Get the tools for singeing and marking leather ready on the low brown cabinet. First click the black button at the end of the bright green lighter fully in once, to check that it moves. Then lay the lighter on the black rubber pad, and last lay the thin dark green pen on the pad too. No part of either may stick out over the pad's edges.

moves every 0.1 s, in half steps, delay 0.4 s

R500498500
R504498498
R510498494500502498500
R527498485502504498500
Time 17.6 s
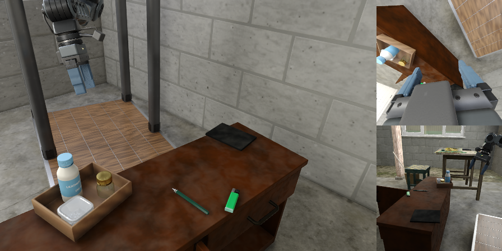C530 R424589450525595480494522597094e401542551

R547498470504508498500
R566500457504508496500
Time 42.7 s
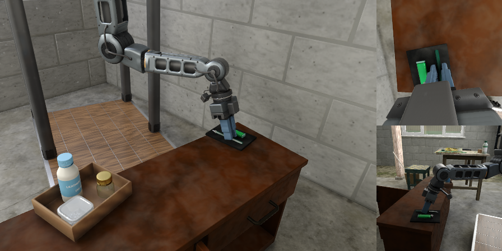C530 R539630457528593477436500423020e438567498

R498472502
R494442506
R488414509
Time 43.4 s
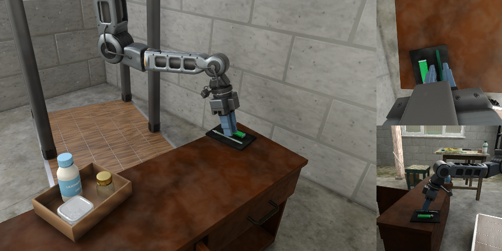C530 R538621457528593477436500423020e437567500

R496482506
hold
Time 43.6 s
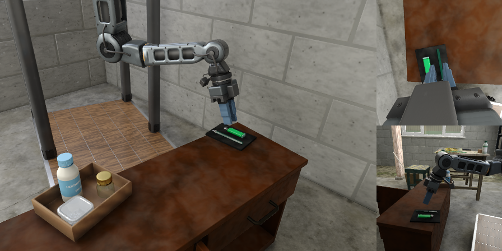C530 R536611459528593477436500423020e435567501

hold
hold
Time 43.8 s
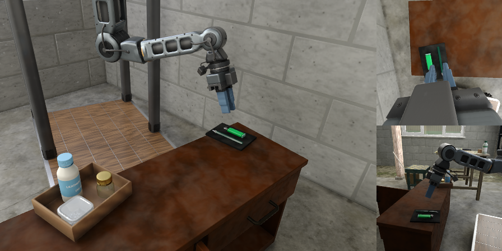C530 R534605460528593477436500423020e435567502

hold
hold
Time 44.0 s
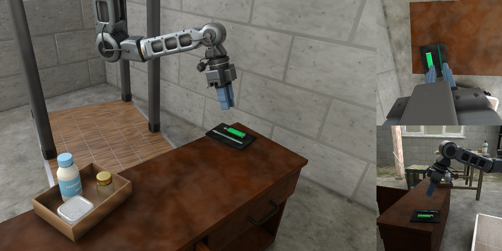C530 R534604461528593477436500423020e435567502

hold
hold
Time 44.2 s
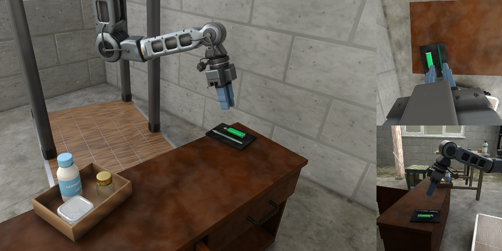C530 R534604461528593477436500423020e435567502

hold
hold
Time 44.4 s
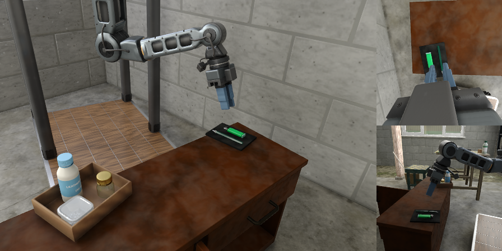C530 R534604461528593477436500423020e435567502

hold
hold
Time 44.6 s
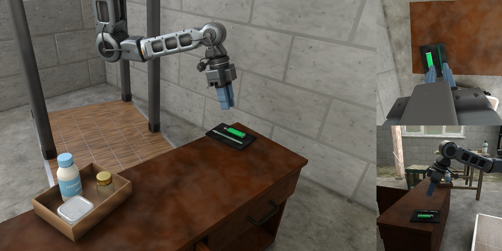C530 R534604461528593477436500423020e435567502

hold
hold
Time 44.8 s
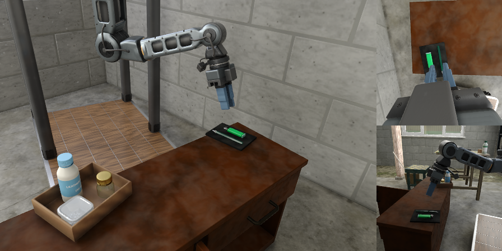C530 R534604461528593477436500423020e435567502

done
